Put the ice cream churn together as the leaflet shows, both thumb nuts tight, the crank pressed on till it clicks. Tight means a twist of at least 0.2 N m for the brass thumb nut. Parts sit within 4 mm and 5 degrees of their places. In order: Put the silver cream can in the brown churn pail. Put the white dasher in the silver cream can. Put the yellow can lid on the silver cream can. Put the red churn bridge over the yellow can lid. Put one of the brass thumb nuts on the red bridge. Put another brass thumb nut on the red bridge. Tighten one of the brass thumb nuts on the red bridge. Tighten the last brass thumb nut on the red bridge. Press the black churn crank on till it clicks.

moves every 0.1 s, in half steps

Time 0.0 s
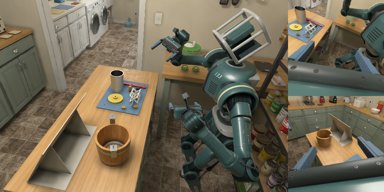C537 R530621512431531435428469562110e575665592 L557645431501536593600493501110e614671361

hold
E490500
E465500
E436500
E417500
E420500
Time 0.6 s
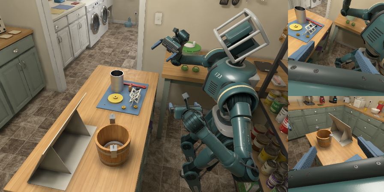C537 R530621512431531435428469562110e575665592 L557645431501536593600493501110e614671361

E445500
hold
hold
hold
hold
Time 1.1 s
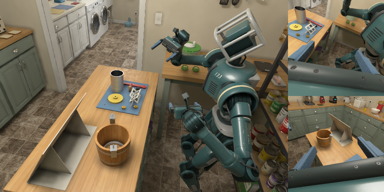C537 R530621512431531435428469562110e575665592 L557645431501536593600493501110e614671361

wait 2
B501500501
B507504507
B518511518
B531519531
B542526542
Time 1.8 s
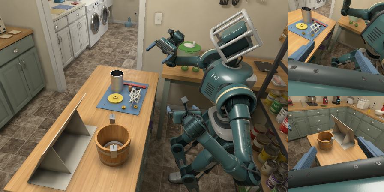C537 R520621501435531431424469557110e563665585 L552645422495536593599493508110e613671357

B549531548
B551533551
B550532550
B545528546
B537522537
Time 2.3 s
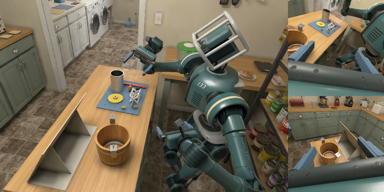C537 R493621464448532421415469543110e522665555 L538646392479536591597493525110e610671339

B525515526
B512507512
hold
hold
hold
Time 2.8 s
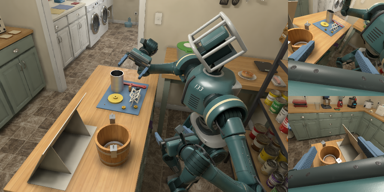C537 R489621457451531419414469540110e511665546 L537645386476536590596493528110e610671334

hold
hold
hold
R491506529501508494500
R481512560503516486500
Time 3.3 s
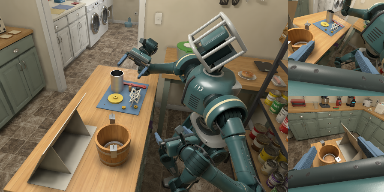C537 R488622461449533421415471543110e512665547 L537646386476536590596493528110e610671334

R474516589502524480500
R469522603504528478500
R467528607504532478500
R467532605504532478500
R467538603502532478500e547506554
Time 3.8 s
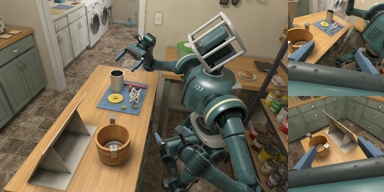C537 R480628488438546437424486564110e522664563 L537645386476536590596493528110e610671334

R467542603502534480500e551510550
R469548603502536482500
R471552601502536482500
R471556597501536484500
R470560595501538486500
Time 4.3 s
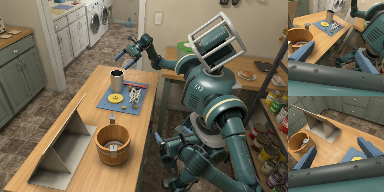C537 R472642514429557458447496585110e537667576 L537645386476536590596493528110e610671334

R472564595501538488500
R472566595501538488500e550524518
R474566593501538488500
R474568593501538486500
R474568593501538488500
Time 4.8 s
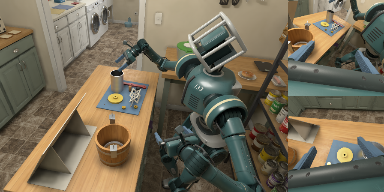C537 R465660539427566483478500598110e550673581 L537645386476536590596493528110e610671334

R474568593499538488500
R476568592499538488500
R476568594501538488500
R476566592501538488500
R478564588501536488500
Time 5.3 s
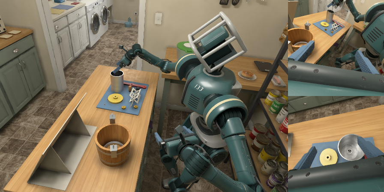C537 R459677563433574507512501599110e555677581 L537645386476536590596493528110e610671334

R482552572499530490500e497510494
R487538551499522494500
R493522529500512496500
R497508512502506498500
R500502504
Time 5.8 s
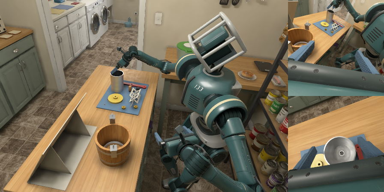C537 R456685573438577516526500597110e555678580 L537645386476536590596493528110e610671334

hold
R500500500
hold
R498504500
R498522502
R496542502
R496552502
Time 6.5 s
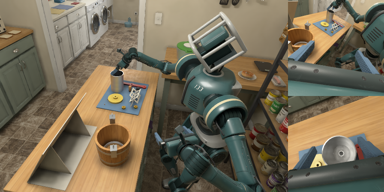C537 R456688573438577517526500597110e556680580 L537645386476536590596493528110e610671334

R498554500
R500550500500500502500
R500544500
R500528500
hold
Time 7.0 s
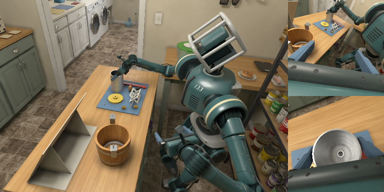C537 R456701573437576517525500597110e560684578 L537645386476536590596493528110e610671334

hold
R500500500500500500460
R500500500500500500460
R500500500500500500460
R500500500498500500460
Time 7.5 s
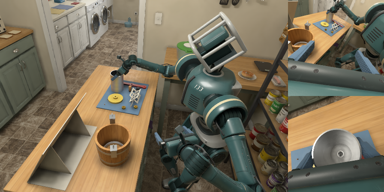C537 R456701573437576517526500597100e560684578 L537645386476536590596493528110e610671334

R500500500500500500490
R500500500500500500490
R500500500500500500490
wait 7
R502500502
hold
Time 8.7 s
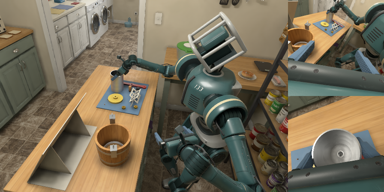C537 R456701574437576517526500597099e560684578 L537645386476536590596493528110e610671334

hold
R500500500
R500494500
R500470500
R501440494500498500500
R507422469500496500500
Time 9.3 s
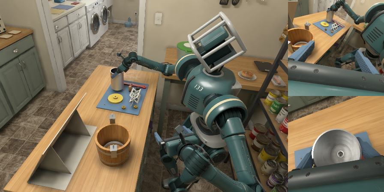C537 R456693573438576516525500597099e558682579 L537645386476536590596493528110e610671334

R517422440500494500500e474482502
R525436417500494500500
R527450403500492502500
R529460397500492502500
R527460395500490500500e459486490
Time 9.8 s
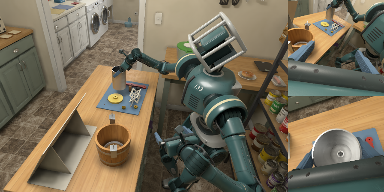C537 R463679550437576512519500598099e551678578 L537645386476536590596493528110e610671334

R527460393500490500500e454464498
R527460393500490500500e450450500
R531460395500492500500e443450493
R529460395498492500500e436458480
R529460395498490500500e429460464
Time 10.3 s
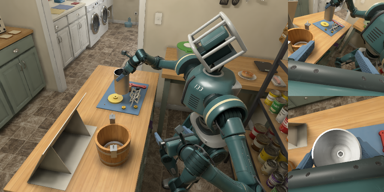C537 R470669523436577508512500599099e537668576 L537646386476536590596493528110e610671334

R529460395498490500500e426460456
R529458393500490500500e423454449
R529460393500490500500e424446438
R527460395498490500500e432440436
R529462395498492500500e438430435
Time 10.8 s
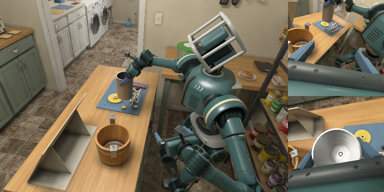C537 R477659495436577502503500600099e517655561 L537645386476536590596493528110e610671334

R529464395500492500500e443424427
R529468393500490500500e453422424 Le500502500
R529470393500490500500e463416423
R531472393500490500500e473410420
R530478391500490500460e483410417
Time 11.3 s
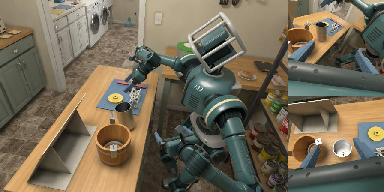C537 R485651467435576498496499600089e506634541 L537645386476536590596493528110e610671334

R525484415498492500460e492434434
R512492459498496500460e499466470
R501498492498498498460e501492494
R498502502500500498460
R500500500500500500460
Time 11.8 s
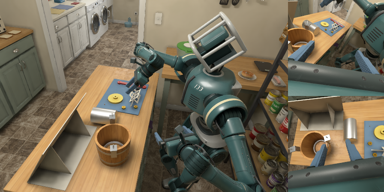C537 R487649459436577496494500600046e505624533 L537645386476536590596493528110e610671334

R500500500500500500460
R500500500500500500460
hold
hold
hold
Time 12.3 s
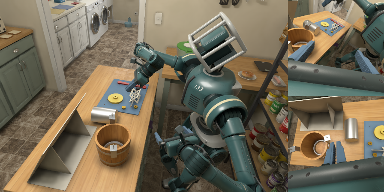C537 R487649459436577496494500600001e505624532 L537645386476536590596493528110e610671334

hold
hold
hold
R479506514497500492540e508492527
R456514528494502482540e517484553
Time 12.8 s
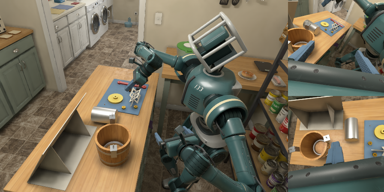C537 R484650461438579496494501600003e505624534 L537646386476536590596493528110e610671334

R433524542492502475540e522490562
R426536545491502469540
R424548545491504465540
R428560543491504465540
R437570540491504467540
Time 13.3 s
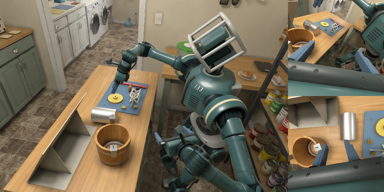C537 R466662472464593490499510599048e508629547 L537645386476536590596493528110e610671334

R447578535491504467540
R455588530493504466540
R458592526493504466540
R462596523493504466539
R464596523493506468500
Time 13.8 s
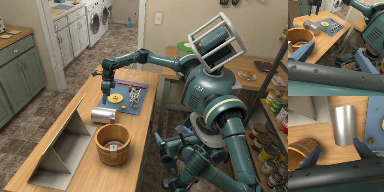C537 R455683480490598485506515599088e507641546 L537645386476536590596493528110e610671334

R464594523493504468500
R464590521495504470500
R471572517496504476500
R481550512496504482500
R489526509
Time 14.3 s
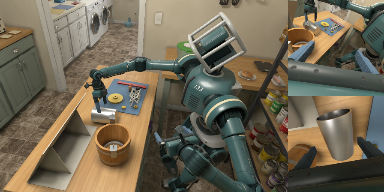C537 R447705485514597480514518597109e504650535 L537645386476536590596493528110e610671334

R494512505500500498500
hold
hold
hold
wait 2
R498500498
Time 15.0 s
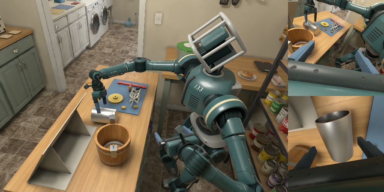C537 R447706485514597481514517597109e504650534 L537645386476536590596493528110e610671334

hold
hold
hold
R502518502500500498500
R504538504
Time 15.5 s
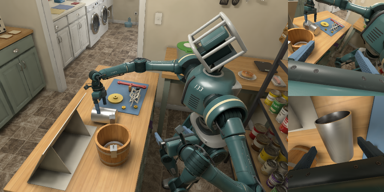C537 R447707485515597481514517597109e504651533 L537645386476536590596493528110e610671334

R504550500
R502546496
R501546492
R499546492
R497544492
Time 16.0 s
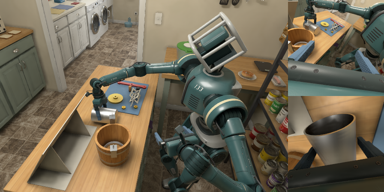C537 R447720484515597481514517598109e504656530 L537645386476536590596493528110e610671334

R497536494
R500522496
hold
hold
R500500500500500500460
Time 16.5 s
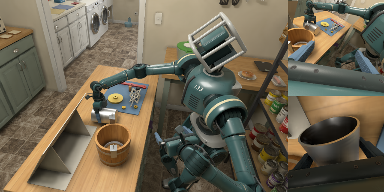C537 R447724484515597481514517598109e505659528 L537645386476536590596493528110e610671334

R500500500500500500460
R500500500500500500460
R500500500500500500460
R500500500500500500490
R500500500500500500490
R500500500500500500490
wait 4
R500478500503504508500
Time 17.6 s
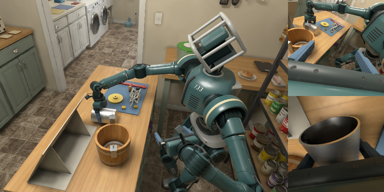C537 R447724483515597481514517598099e505659528 L537645386476536590596493528110e610671334

R502458502506506518500
R504450504508508525500
R508456503509510529500
R506462501509512533500
R508470501509512533500
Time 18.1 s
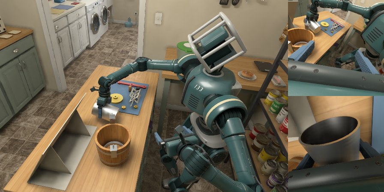C537 R448714484487598488519514597099e507653543 L537645386476536590596493528110e610671334

R508474501511510533500
R508476501511510533500
R508478501511510533500
R510480501511510533500
R510482501513510533500e500488504
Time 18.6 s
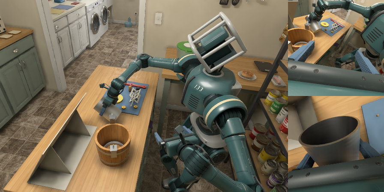C537 R450709484460591499523511597099e509650550 L537645386476536590596493528110e610671334

R510484501513510533500e498494496
R510486501513510533500e497500494
R512488501513510535500e495500488
R512488501515510535500e492504481
R512490499515508533500
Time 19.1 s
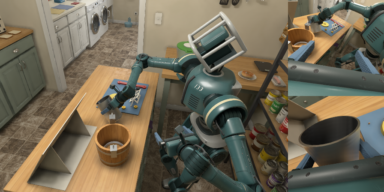C537 R453705484432571516529506595099e509650548 L537646386476536590596493528110e610671334

R512494499515508533500
R514496501515508533500
R516498499515508533500e489508463
R514500499515508533500e484494451
R514502499517508533500e481484443
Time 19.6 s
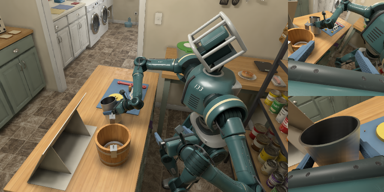C537 R457705484415545529534503594099e506652539 L537646386476536590596493528110e610671334

R516504499517508533500e482484429
R516506499517508533500e483482421
R516512499515506529500e489494423
R510514499512504519500e495504446
R504514500505502508500e499510472
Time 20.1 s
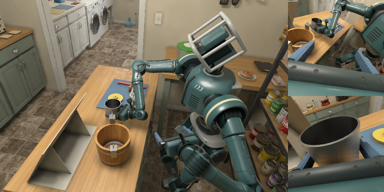C537 R460707484409519537538500593099e502650522 L537645386476536590596493528110e610671334

R502514500502502502500e501512484
R502510500e501508488
R502508500500500500500e499498492
Re499498490
hold
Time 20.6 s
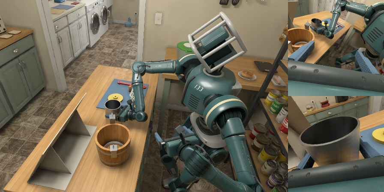C537 R459709484409517538539499592099e502650519 L537646386476536590596493528110e610671334

hold
R504508500
R504508500498500500500
hold
R502510500498500500510
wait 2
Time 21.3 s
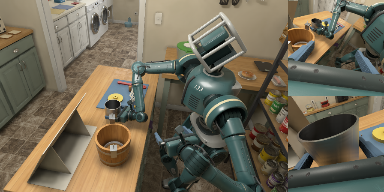C537 R460710484409517538539500592109e502650519 L537646386476536590596493528110e610671334

hold
R500498500500498498500
R498486498495490488500
R498474496492482477500
R498468496491478471500
R498474496491478469500
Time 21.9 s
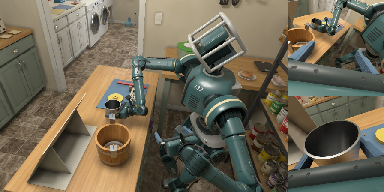C537 R459706483409531528529499596109e502642527 L537645386476536590596493528110e610671334

R499478494491478469500
R499480494493476468500e515444559
R500484496495476468500
R500488496495478468500
R500496496497478468500
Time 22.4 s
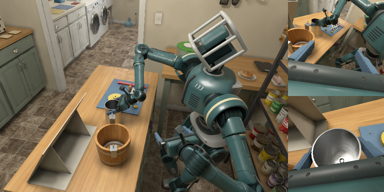C537 R459701482419558508509500600109e506630542 L537646386476536590596493528110e610671334

R498498496499476468500
R498502496501478468500
R500504496500480472500
R500502498500488482500
R500500500499494492500
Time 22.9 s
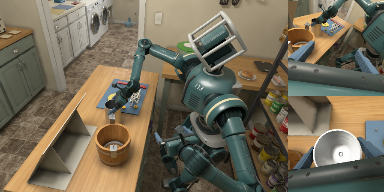C537 R459701481435576495491500600109e510625549 L537645386476536590596493528110e610671334

hold
hold
R502504502
R502508504502502500460
R502508504502502500460
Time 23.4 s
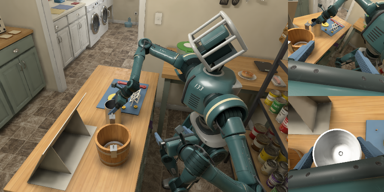C537 R459702482436577494491500600103e510625549 L537645386476536590596493528110e610671334

R500502500500500500460
R500502500500500500490
R500502500500500500490
R500502500500500498490
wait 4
R502476500
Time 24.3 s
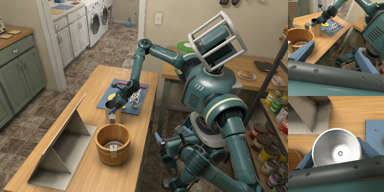C537 R459702482436577495491500600099e510625549 L537645386476536590596493528110e610671334

R502446500
R501412494e517452511
R511400485e518446504
R516396476500498502500e518446496
R521400470e515450491
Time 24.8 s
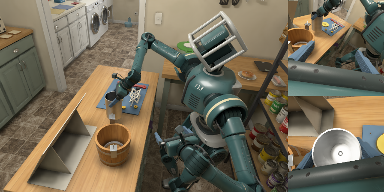C537 R461682479437577494491500600099e514614551 L537646386476536590596493528110e610671334

R523400468e515450487
R527404463e514450481
R530410457500498502500e512452473
R536416449e509454465
R545428440e506456453
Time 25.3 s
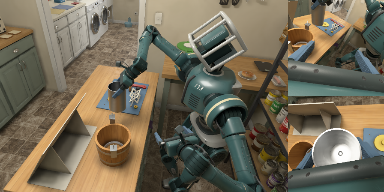C537 R469658469436577494490500599099e517602545 L537645386476536590596493528110e610671334

R550440431500498500500e505458443
R554454425e504462433
R557468421e504468427
R561478418e503472421
R557484421e505476421
